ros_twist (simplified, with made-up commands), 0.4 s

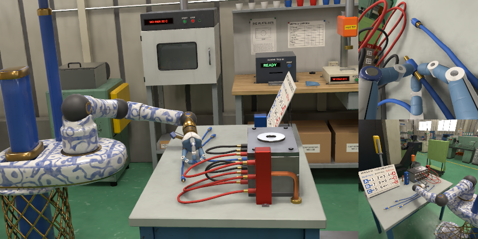R 503 40 870, 8 -89 -46, -4 45 -89, 10, tips 0 -17 142, 10 2 143, -12 3 143. Base. Camera 535 -1761 1525, -4 97 -26, 100 3 -6

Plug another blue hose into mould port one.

twist: {linear: {x: -0.001, y: -0.001, z: 0.031}, angular: {x: 0.02, y: 0.02, z: 0.04}}
gripper: {position: 0.001}
thumb: {thumb_x: 0.000, thumb_y: 0.006, thumb_z: -0.002}
index: {index_x: -0.010, index_y: -0.002, index_z: -0.003}
middle: {middle_x: 0.006, middle_y: -0.003, middle_z: -0.004}
cmd_vel: {linear: {x: 0.000, y: 0.000}, angular: {z: 0.000}}
